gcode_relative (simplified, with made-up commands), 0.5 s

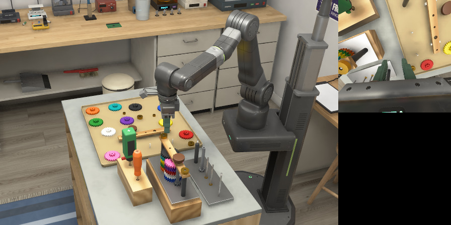R 500 329 163, -1 0 -100, -2 -100 0, 34. Base. Camera 676 1633 1084, -12 -83 -55, -99 12 3

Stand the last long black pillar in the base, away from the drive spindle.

G91 G1 X108.8 Y-39.6 Z-20.3
